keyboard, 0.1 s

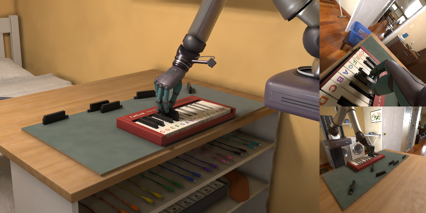R 40 421 1226, -9 99 5, -68 -2 -74, 6, tips 15 37 124, 24 58 125, 6 58 125, -10 42 56, -22 42 51. Base. Camera 496, 1 32 95, 100 -3 0

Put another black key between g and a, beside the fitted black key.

> d1 f3 x6
